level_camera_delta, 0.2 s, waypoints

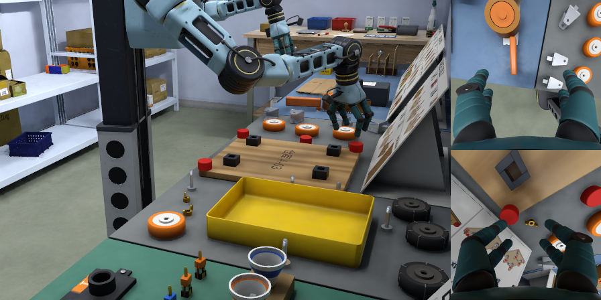R 348 396 1293, 18 97 13, -58 0 81, 58, tips 18 -37 131, 19 37 131, -19 32 131, -19 -31 131. L 222 280 1760, 29 95 -12, -24 -5 -97, 112, tips 19 66 131, 19 -66 131, -19 -66 131, -19 66 131. Base. Camera 1316, 0 34 94, 100 1 0

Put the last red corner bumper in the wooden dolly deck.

R436497559501461500491t500504500i500496500m500500500r500500500 L499500501t500500500r500500500 B500500500
